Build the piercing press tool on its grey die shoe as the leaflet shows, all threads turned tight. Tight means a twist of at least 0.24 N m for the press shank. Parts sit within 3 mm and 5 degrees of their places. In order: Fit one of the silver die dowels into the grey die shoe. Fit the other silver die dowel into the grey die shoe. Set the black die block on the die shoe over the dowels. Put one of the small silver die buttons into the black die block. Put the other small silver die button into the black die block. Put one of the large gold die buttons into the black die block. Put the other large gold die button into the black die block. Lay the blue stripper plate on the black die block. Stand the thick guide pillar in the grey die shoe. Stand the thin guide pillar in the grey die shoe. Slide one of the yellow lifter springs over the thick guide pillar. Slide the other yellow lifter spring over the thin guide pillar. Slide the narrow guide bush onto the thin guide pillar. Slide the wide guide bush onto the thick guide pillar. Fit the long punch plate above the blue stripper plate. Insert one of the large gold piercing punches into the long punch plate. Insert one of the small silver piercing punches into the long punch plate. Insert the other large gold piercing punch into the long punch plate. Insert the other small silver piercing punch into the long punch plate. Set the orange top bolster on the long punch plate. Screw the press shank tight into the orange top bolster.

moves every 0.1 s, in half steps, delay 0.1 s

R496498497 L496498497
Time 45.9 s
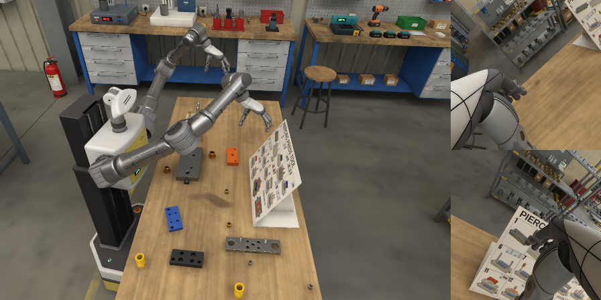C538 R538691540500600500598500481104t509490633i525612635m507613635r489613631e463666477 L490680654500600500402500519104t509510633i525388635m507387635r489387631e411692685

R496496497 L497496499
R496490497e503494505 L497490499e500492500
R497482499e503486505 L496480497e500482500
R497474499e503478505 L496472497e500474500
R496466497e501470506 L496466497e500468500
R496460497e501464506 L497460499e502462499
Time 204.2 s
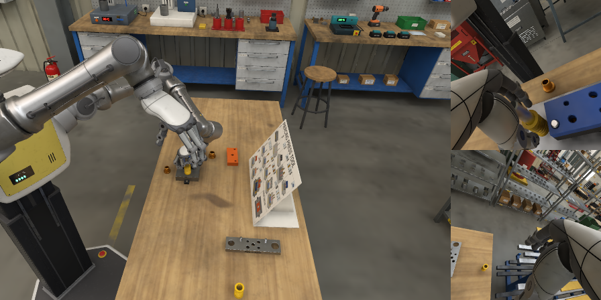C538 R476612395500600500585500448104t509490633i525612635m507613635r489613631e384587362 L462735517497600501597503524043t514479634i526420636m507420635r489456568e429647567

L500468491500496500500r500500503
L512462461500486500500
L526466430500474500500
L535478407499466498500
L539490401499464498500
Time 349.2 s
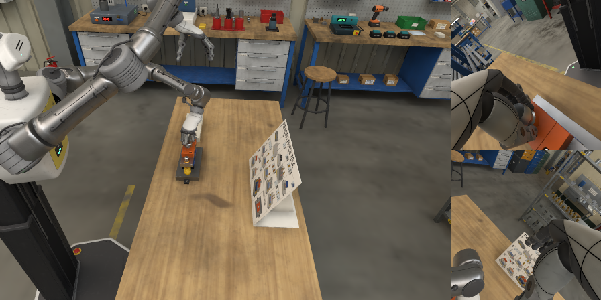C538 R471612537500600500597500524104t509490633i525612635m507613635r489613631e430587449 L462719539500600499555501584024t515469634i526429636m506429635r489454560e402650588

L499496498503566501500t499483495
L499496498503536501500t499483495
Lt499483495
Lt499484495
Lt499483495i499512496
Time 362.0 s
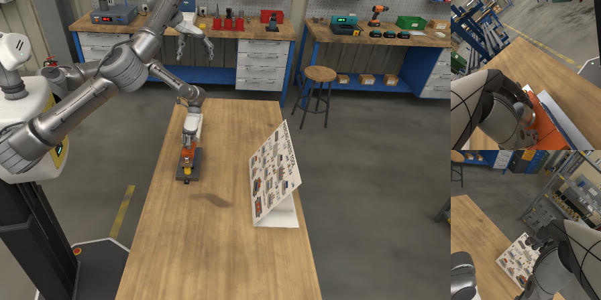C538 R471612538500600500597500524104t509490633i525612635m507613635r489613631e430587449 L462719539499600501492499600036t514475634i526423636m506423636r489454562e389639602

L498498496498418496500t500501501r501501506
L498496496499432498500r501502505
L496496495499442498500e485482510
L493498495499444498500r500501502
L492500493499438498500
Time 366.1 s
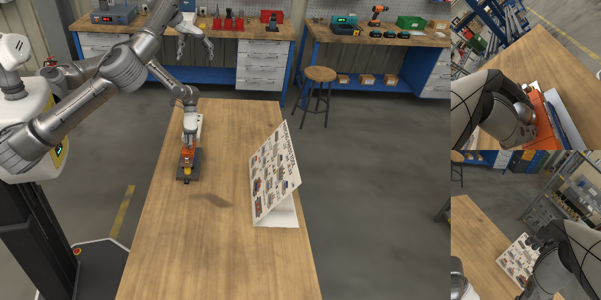C538 R472612538500600500597500524104t509490633i525612635m507613635r489613631e430588449 L462720539501600499509500600024t516468634i526428635m507427635r489454560e395641597

L498496496502612504500t500487497
L498498496504610503500t500487496
L499498498503594501500t500487496e559514416
L497496499503574501500t500486496
L497496499504544503500t500487496
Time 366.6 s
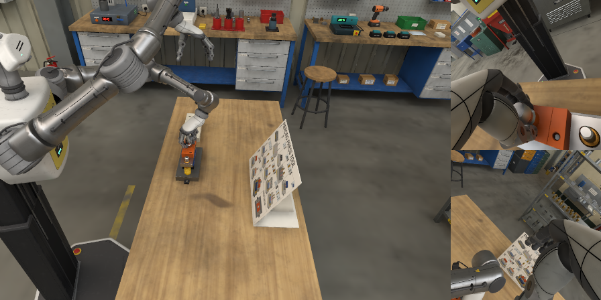C538 R471612537500600500597500524104t509490633i525612635m507613635r489613631e430587449 L463720539501600498585501552025t515468634i525428636m507428635r489453560e409645578

L497496499504518503500t500487496
Lt500487496
Lt500487496
L497496499502500499500t500488497i499508498m500507498
Lt500494499i500504499m500503499
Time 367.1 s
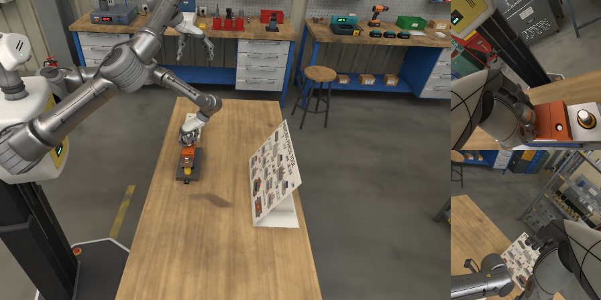C538 R471612537500600500597500524104t509490633i525612635m507613635r489613631e430587449 L462720539499600499591501540025t515469634i525428636m507428635r489453560e411646576

L497496499502498499500t500501500i500499500m500499500
L497498499500484500500
L497498499500462500500
L496498500500434500500t500501500i500499500m500499500e473500542
L496498500500410500500t500502500i500498500m500498500
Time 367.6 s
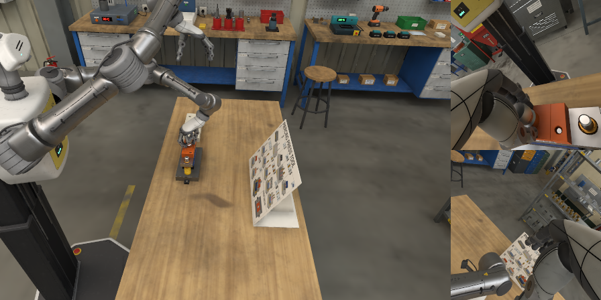C538 R472612537500600500597500524104t509490633i525612635m507613635r489613631e430588449 L463720539500600500582500557028t515470634i526426636m507426635r489453560e407645582

L496496500500396500500t499504500i500495500m500496500e443488574
L495496498499392498500
Re502502504 L494498496499392498500r500501502e432470571
L496498495497392499500t500502500i500500499r500502506
L498498496496400497500r500502506e452442539
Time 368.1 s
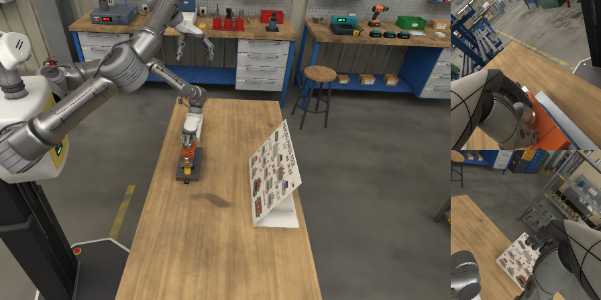C538 R471612537500600500597500524104t509490633i525612635m507613635r489613631e430587449 L462720539499600502511499599036t514474634i526422636m507422635r489453561e394640597

L498498496498412496500i500501500r500501505
L496498495498428496500r500501504
L496496495498444496500r500501503e497440490
L495498494499452498500r500501503e491486504
L492498493500454500500e473550531
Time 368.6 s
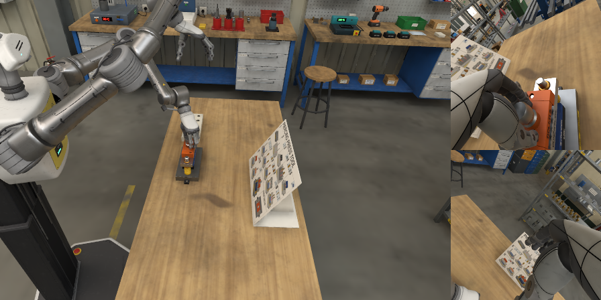C538 R471612537500600500597500524104t509490633i525612635m507613635r489613631e430587449 L462720539500600501441499580037t514476634i526422636m507422635r489456569e387622601

L490502494500442500500e465592542
L495502498499424498500t500501500r500500501e471600532
L499498498500420496500
L501496493500432496500
L501498493500456496500
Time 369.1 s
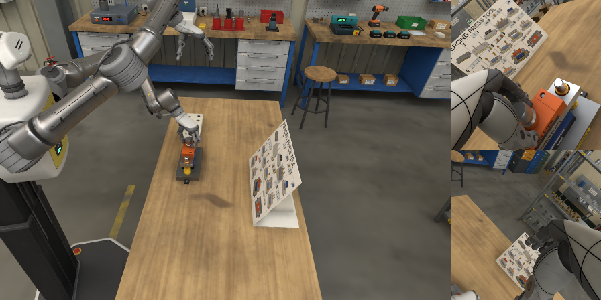C538 R471612538500600500597500524104t509490633i525612635m507613635r489613631e430587448 L462719539499600500404499529038t514476634i526422636m507422635r489457571e380642608

L500500496501480497500
hold
hold
hold
hold
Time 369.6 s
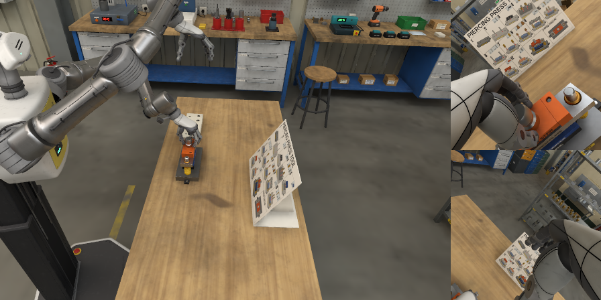C538 R471612537500600500597500524104t509490633i525612635m507613635r489613631e430587449 L462720539501600500401501515038t514476634i526422636m507422635r489457571e381645608

L496498495500502500500t500499500i500502500m500502500
Lt501496500i500505500m500505500
Li500505500
L496498497501502502500t501496500i500505500m500505500
Lt500497500i500505500m500505500
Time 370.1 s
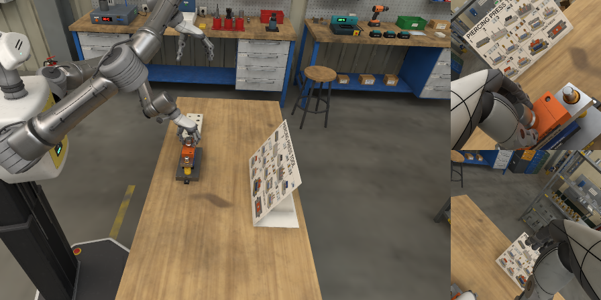C538 R471612537500600500597500524104t509490633i525612635m507613635r489613631e430587449 L462720538501600500401501516030t515473634i526427636m507426635r489457571e381644608

L496498497500504500500t500497501i500501500m499500500
L496498497500522500500t500497500m500499499
L496498497500544500500t500498499i500504499m500503499
L497498499500566500500t500493498i499508498m500507498r500500498e505444496
L497498499500580500500t501487496i499510497m500510497r500500497
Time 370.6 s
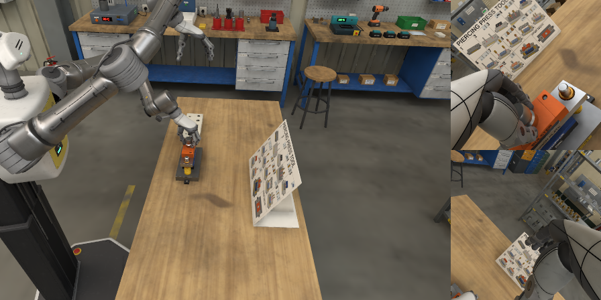C538 R471612537500600500597500524104t509490633i525612635m507613635r489613631e430587449 L461720538500600500408500538027t515470634i526429636m507426635r489457571e380638609

L497498499498572501500t501486496m500510497r500500497
L500496500500556500500t501487496r500500497e541414456
L501496502502544499500t501487496r500500497e533458466
L500496500502540499500t500487496i498508498r500500497
L498496501500550500500t500487496r500500497
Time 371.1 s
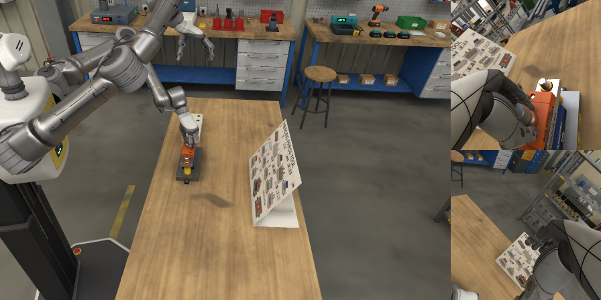C538 R472612537500600500597500524104t509490633i525612635m507613635r489613631e430587449 L462720539500600500439500579024t515470633i526430635m507428635r489457567e386622602

L500496500501564502500t500486496m500508497r500499497
L500496500501580502500t500487497r500499497
L499496498501594502500t500487497e550574465
L499496498499588503500t500487497r500499498
L498496496499570503500t500487497e552532451
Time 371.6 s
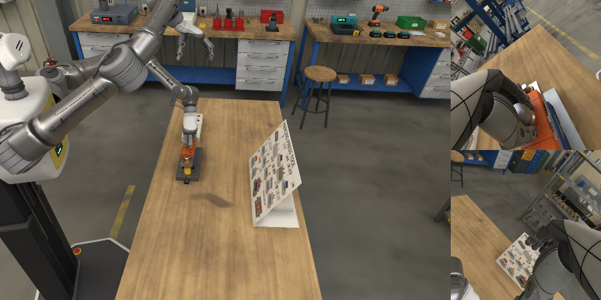C538 R471612537500600500597500524104t509490633i525612635m507613635r489613631e430587449 L462720539501600500506500600024t515470634i526429635m507429635r489456562e394640598

L499496498501542502500t500486497r500499499
Lt500486497r499498499
Lt500486496
Lt500486496
Lt500486496
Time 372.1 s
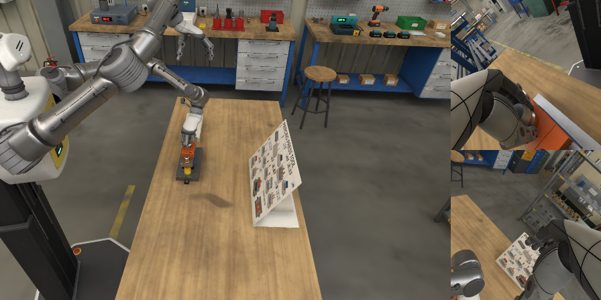C538 R471612537500600500597500524104t509490633i525612635m507613635r489613631e430587449 L462720539500600499531501595024t515470634i526430635m507429635r488453560e397642594

Lt500486496
Lt500486496
L499494498t500486496
Lt500486496
Lt500486496
Lt500486496
Lt500486496
Lt501480494i499512497m499511496r500501501
L499494498500502500500t502467487i498518494m499517493
Lt503462483i497521492m499520491
Lt504461482i496522492m499521490
L498494496501502497500t503462482r500500499
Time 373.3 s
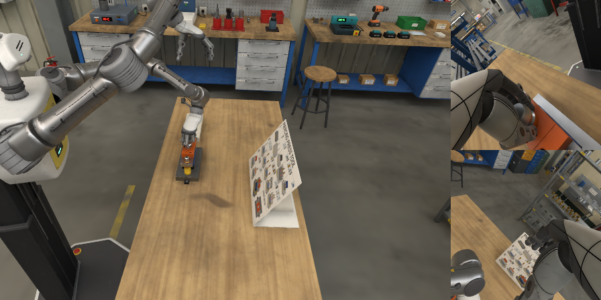C538 R471612537500600500597500524104t509490633i525612635m507613635r489613631e430587449 L462720539499600499531501595022t516468633i527431635m506429635r488454561e398642594

Lt503462483
L498494496500502500500t503462483m501521491
L500494496500502500500t503462483
Lt503462482r500499500
L498496496502502499500t503462482
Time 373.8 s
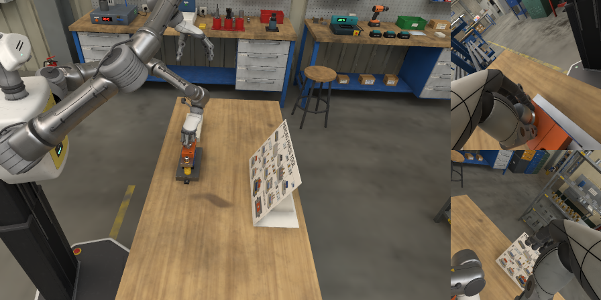C538 R472612537500600500597500524104t509490633i525612635m507613635r489613631e430587449 L462720539500600499533501594022t515468634i527431635m507429635r488454560e398642594

L498496496502504499500t503461482
L498496496500510500500t503462482
L498496496500516500500t503462482
L498496496500524500500t503461482
L498494496502530499500t503462482
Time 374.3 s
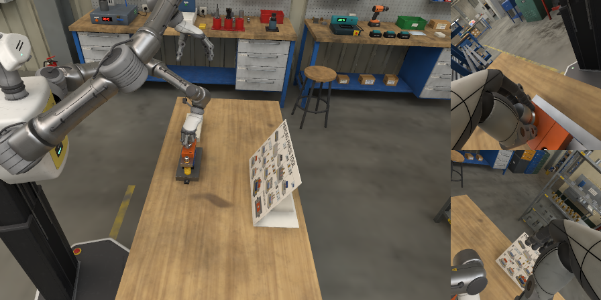C538 R471612537500600500597500524104t509490633i525612635m507613635r489613631e430587449 L462720539500600499541501591022t516468634i527431635m507429635r488453560e400643592

L498494496502532499500t503462482
L498496496502532499500t503462482
L498496496500532500500t503462482e529506464
L498494496500530500500t503462483
L498494496502524499500t503462483
